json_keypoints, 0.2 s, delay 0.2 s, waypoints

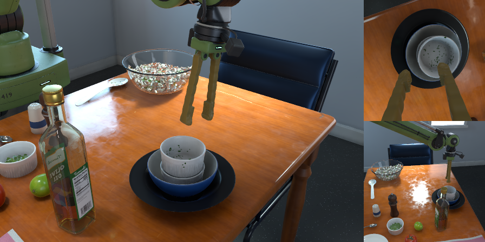R 879 -3 173, -4 -17 -99, -14 -97 17, 47. Camera 1268 -532 523, -55 68 -49, 77 63 0
{"arm": {"points": [883.4, 16.7, 290.7, 883.9, 29.0, 166.8, 874.4, -35.9, 178.2]}}

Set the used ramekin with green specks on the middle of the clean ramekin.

{"arm": {"points": [852.1, 16.5, 327.7, 855.5, 46.8, 200.9, 840.9, -53.0, 217.9]}}
